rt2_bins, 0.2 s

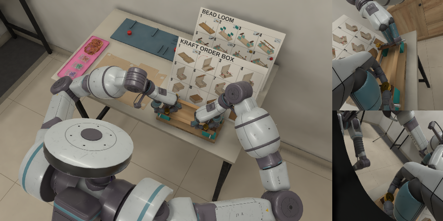R 587 -198 882, 0 0 -100, -52 85 0, 8, tips 24 38 132, 26 78 134, 9 54 88. L 583 -8 880, 0 0 -100, -53 85 0, 7, tips 24 -38 132, 26 -78 134, 9 -54 87. Base. Camera -40 -398 2068, 45 28 -85, 47 -88 -5

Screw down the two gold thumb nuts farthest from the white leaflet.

0 128 127 128 127 128 54 255 127 127 129 128 130 129 128 128 126 129 128 128 127 128 55 255 128 128 128 128 128 128 128 128 126 128 128 128
